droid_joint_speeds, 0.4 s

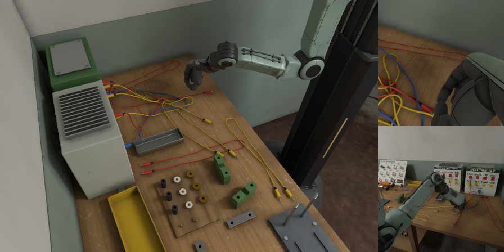R joints -2 -8 119 -32 -86 84, 516 -83 74, 35 9 -93, 19 -98 -2, 0, tips 22 46 129, 25 63 131, 8 53 90, -13 49 80. Torso joints 730. Base. Camera 647 813 827, -10 -66 -74, -99 15 -1

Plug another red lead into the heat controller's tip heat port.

[-0.06, -0.23, -0.08, -0.12, 0.22, 0.26, 1.00, 0.000, 0.003, -0.004, 0.000, -0.007, -0.004, 0.000, -0.003, -0.010, 0.000, 0.000, -0.010, 0.000, 0.000, 0.000, 0.000]
